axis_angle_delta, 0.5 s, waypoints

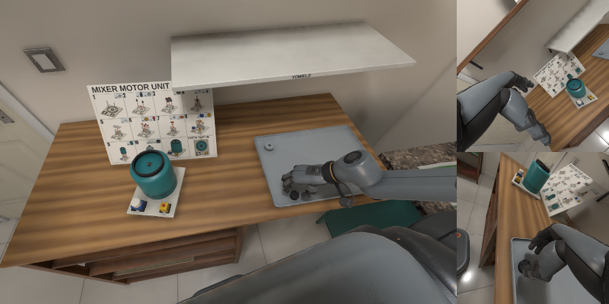R 329 -339 960, -1 1 -100, 71 70 0, 37, tips 17 20 124, 26 73 124, 6 73 124, -13 40 67. L 391 328 1482, 0 1 -100, -94 35 0, 96, tips 17 13 122, 29 -106 123, 6 -107 125, -18 -107 121. Base. Head -20 54. Camera 120 -24 1590, 56 -20 -80, -34 -94 0

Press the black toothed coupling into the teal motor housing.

right position: 0.3 -2.5 -0.1; rotation: -0.96 0.29 0.01 0.4; gripper: 3.6; thumb: 0.0 0.0 0.0; index: 0.0 0.0 0.1; middle: 0.0 0.0 0.1; ring: 0.0 0.0 0.0
left position: 0.0 0.0 0.0; rotation: 0.84 -0.54 0.04 0.1
base: 0.0 0.0 0.0
